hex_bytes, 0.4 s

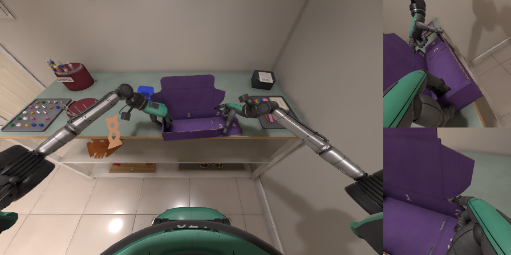R 135 478 416, -59 79 -15, -16 7 99, 96, tips 14 -30 115, 22 124 115, 6 43 75, -10 40 66, -22 40 58. L -134 482 386, 7 100 0, -99 6 -9, 4, tips 15 -39 122, 23 -58 124, 6 -58 124, -10 -43 56, -22 -41 51. Base. Head 0 46. Camera 1303, 0 79 61, 100 0 0

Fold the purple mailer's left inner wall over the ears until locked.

80080080080080080000C7FF7EF7F680080080080080080080080080080080080080980A8A1800800800FFF80B81D80D7FE7D980B8057D7809800800800800800800800800800800800
